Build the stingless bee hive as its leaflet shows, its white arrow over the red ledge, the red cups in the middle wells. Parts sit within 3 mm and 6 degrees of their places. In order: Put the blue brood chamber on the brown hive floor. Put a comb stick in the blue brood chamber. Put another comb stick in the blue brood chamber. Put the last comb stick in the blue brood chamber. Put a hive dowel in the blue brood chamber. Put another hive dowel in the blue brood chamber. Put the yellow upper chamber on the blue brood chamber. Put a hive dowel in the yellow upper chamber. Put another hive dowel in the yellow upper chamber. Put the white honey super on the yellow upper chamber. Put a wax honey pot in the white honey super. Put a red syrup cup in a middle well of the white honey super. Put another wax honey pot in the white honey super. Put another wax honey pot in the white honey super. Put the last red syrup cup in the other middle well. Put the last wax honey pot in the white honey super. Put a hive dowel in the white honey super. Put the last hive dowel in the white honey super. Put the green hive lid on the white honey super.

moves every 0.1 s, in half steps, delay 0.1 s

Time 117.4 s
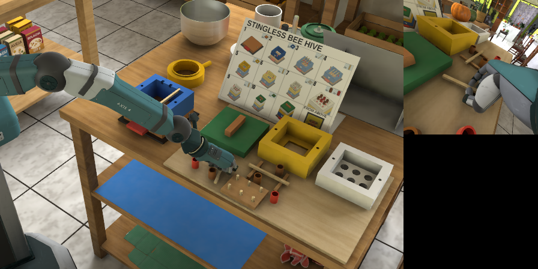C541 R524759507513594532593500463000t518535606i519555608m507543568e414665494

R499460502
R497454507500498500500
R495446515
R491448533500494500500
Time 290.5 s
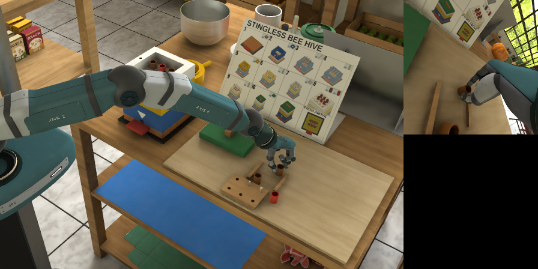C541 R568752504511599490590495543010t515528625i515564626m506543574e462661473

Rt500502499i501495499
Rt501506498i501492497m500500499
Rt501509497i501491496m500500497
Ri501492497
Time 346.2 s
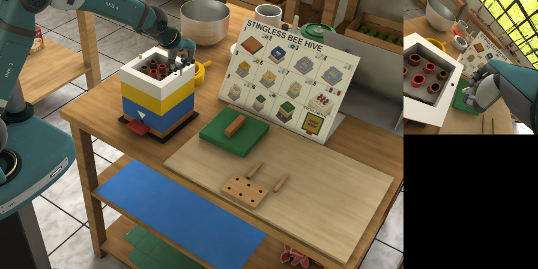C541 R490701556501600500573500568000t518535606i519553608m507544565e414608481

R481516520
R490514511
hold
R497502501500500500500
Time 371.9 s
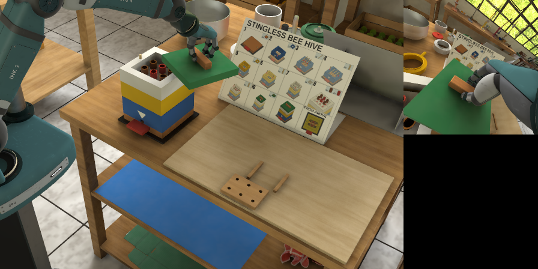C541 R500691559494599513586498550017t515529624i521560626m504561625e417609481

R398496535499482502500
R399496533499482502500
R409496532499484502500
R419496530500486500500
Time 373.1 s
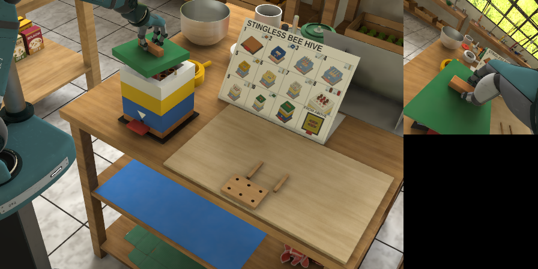C541 R467691570492599511574499567017t515529624i521560626m504561625e404603479

B501500501
B509500508
R499496497 B524500521
R502496496 B540501535
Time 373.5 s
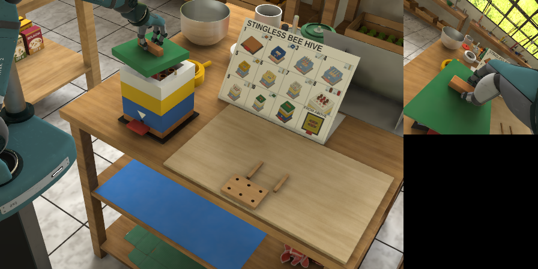C541 R467691571491599511573499569017t515529624i521560626m504561625e406603477

R504498495 B551502545
B554502548
B550502543
B539501534
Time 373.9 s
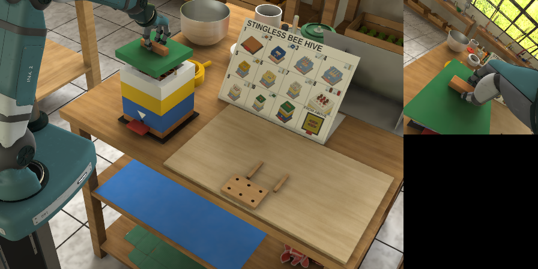C541 R471691571490599510563499577017t515529624i521560626m504561625e422603471

B523501520
hold
R496496500
hold
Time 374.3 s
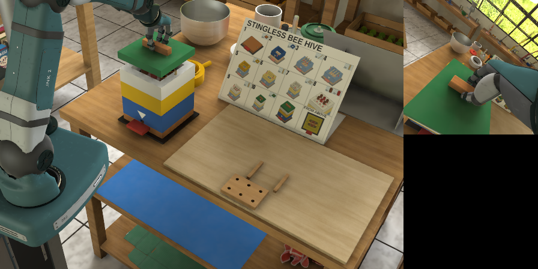C541 R471691572490599509560499580017t515529624i521560626m504561625e426603470

hold
hold
hold
hold
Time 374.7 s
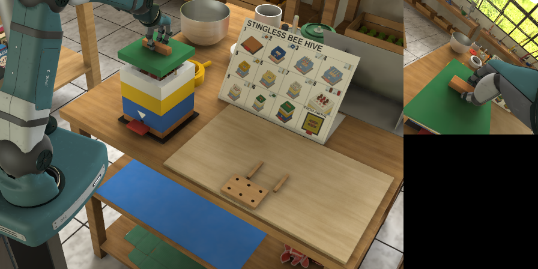C541 R471691572490599509561499580017t515529624i521560626m504561625e426603470

hold
hold
R501504498
R501510498502502501500
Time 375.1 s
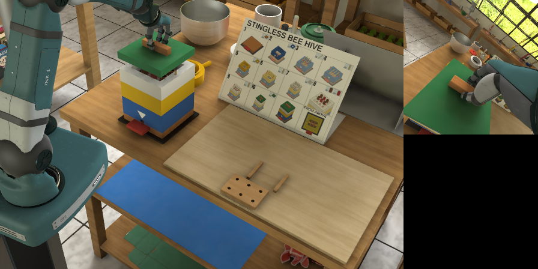C541 R471691571490599509561499580017t515529624i521560626m504561625e426603470

R504512497
R504510497
hold
R500500500
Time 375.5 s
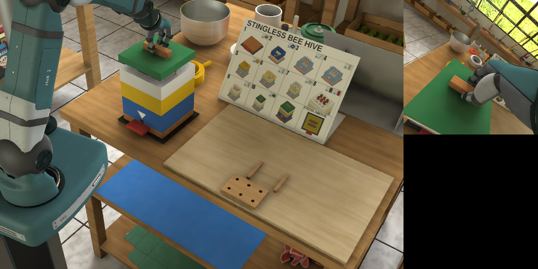C541 R472694571489599510561499579017t515529624i521560626m504561625e427603470

hold
hold
hold
R501500498503500499500
R501504498
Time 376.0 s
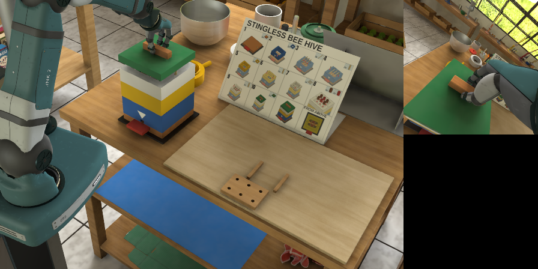C541 R472694571489599510561498579017t515529624i521560626m504561625e427603470

R499506497
R498508499
R500508500
R501508498
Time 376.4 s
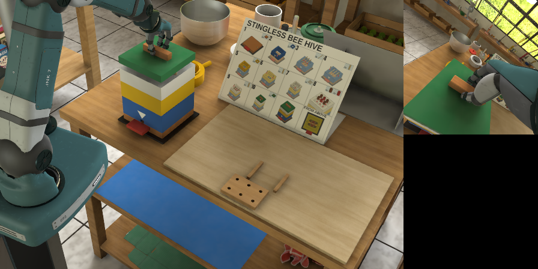C541 R472696571490599511561497579017t515529624i521560626m504561625e427604471

R501508498
R499508497
R500508500
R500508500
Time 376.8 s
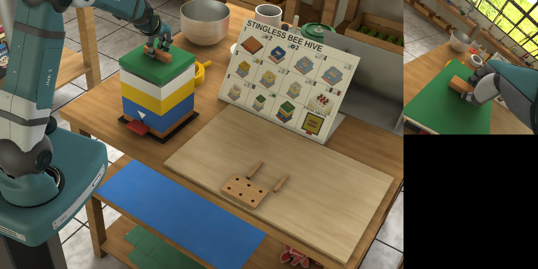C541 R472698571490599511561497579017t515529624i521560626m504561625e427604472

R500508500
R499508497
hold
hold
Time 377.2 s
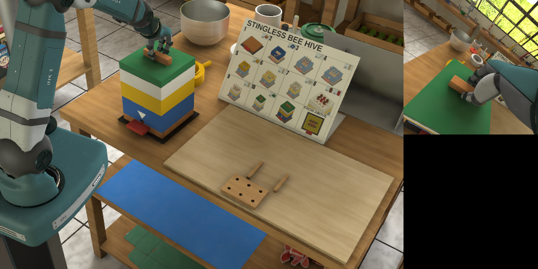C541 R472700571490599511561497579017t515529624i521560626m504561625e428605473

R500502500t503517495i499487495m500495498
Rt501506499i500496499m500498500
Rt500499500i500501500m500501500
Rt500497500i500503500m500503500
Rt500496500i500505500m500505500
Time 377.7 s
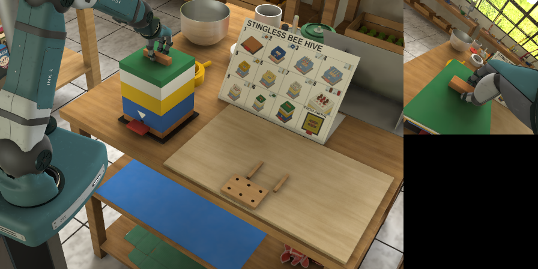C541 R472700571490599511561497579021t515527625i521562626m504562625e428605473

Rt500492500i500512499m500510500
Rt500495500i500509499m500511500
Rt500498500m500510500
Rt500501500i500501500
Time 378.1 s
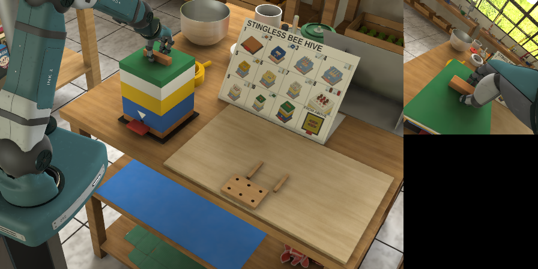C541 R472700571490599511561497579036t515521625i521572625m504573625e428605473

Rm500502500
R500498500t500503499m500501500
R500494500t500506499i500498500m500498500
R500488500t500508499i500496500
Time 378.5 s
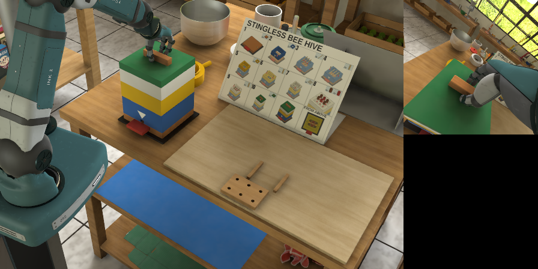C541 R472700571490599511561497579034t515524624i521571625m504575625e428605473

R500478500t501508499i500495499m500497500
R499470497t500491500i500506500m500502500
R496464494t500487500
R494464486t500487501
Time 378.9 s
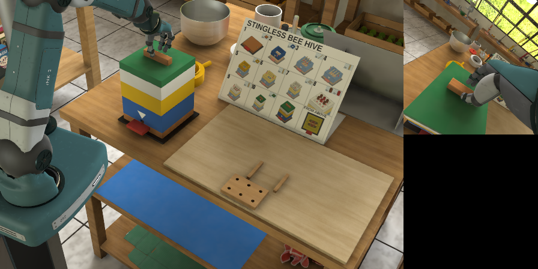C541 R472694571490599511561497579038t515521624i521573625m504575625e426603470

R487466472t500495500
R480466455500502500500t500500501
R473468440t500502500
R470468434
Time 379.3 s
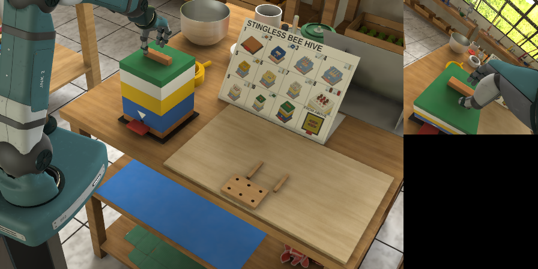C541 R468687563490599512562497578044t515517625i521576625m504576625e422599461

R469472436
R472476444
R478480454
R483484463
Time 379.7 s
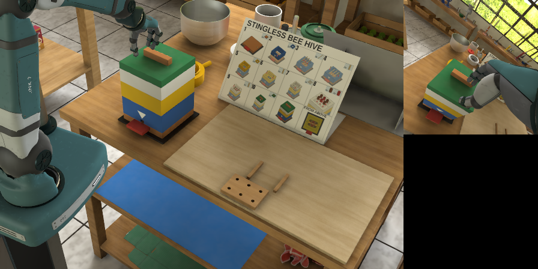C541 R462682551490599512562497578043t515518624i521576625m504576625e415596448

R486488473
R491492482
R495496491
hold
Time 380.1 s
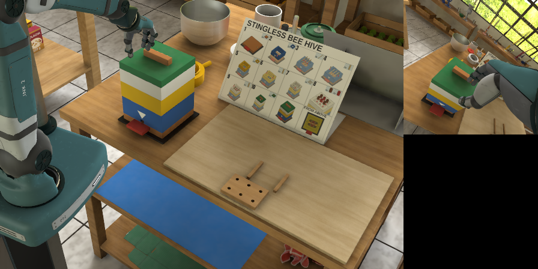C541 R460681546490599512562497578043t515518624i521576625m504576625e413595443

hold
hold
hold
hold
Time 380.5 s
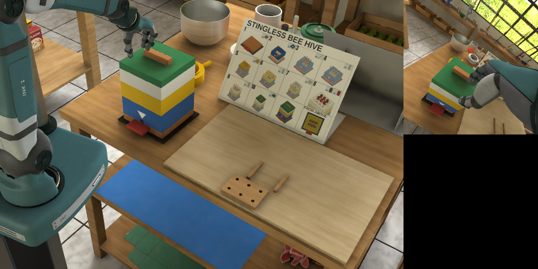C541 R460680547490599511562497578043t515518624i521576625m504576625e413595444

hold
hold
hold
hold
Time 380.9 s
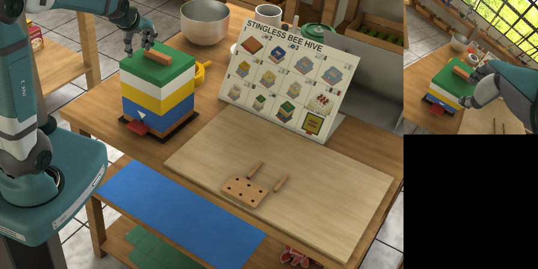C541 R460680547490599511562497578043t515518624i521576625m504576625e413595444

done
